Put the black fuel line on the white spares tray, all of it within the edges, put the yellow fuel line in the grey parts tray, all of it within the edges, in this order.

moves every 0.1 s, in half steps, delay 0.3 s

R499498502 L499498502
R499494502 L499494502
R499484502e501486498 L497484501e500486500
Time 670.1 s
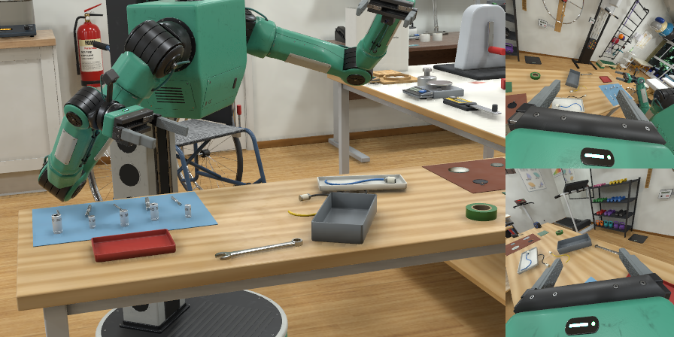C515 R457589648586523455454499411110e377632740 L579541753462521410409476533110e579587873

R497472501e502472501 L496472502e500472500
R497460501e500462500 L496460502e500462500
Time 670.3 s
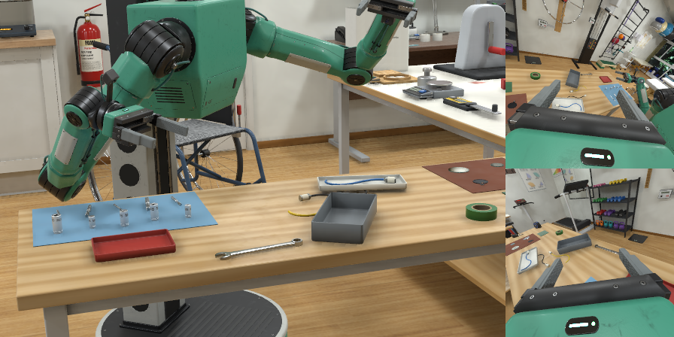C515 R457588648586523455454499411110e376632740 L579541753462521410409476533110e579587873

R499450502e497458494 L498450503e502456497
R499448502e496456491 L499448502e502454497
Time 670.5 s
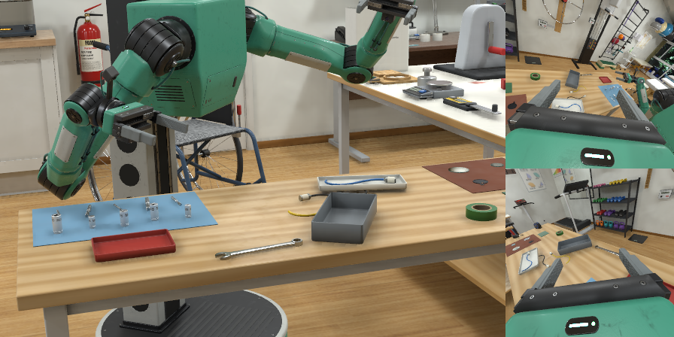C515 R457585648586523455454499411110e376629739 L579538752462521410409476533110e579584873

R499454502e498458496 L499454502e501458498
R499460502e502460501 L497460501e500460500
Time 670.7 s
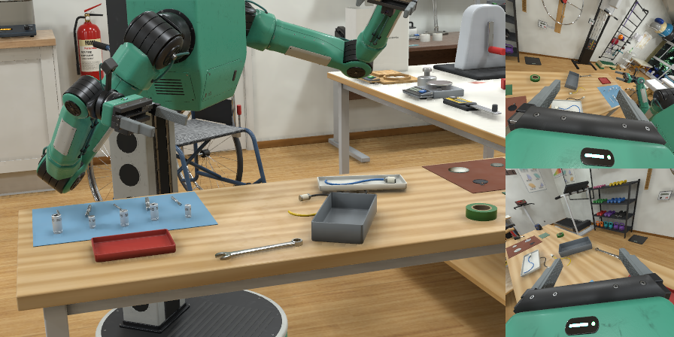C515 R457581648586523455454500411110e376626739 L579534753462521410409476533110e579581873

R497458501e500460500 L499456502e500458500
R496456502e501460498 L499456502e501460498
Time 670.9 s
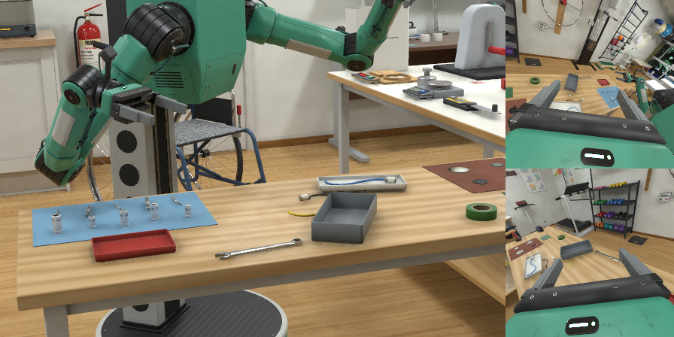C515 R457575648586524455454499411110e376619738 L579527753462521410409476533110e579574872

R498458503e500460500 L496458502e500462500
R499462502e502462501 L496462502e499464502
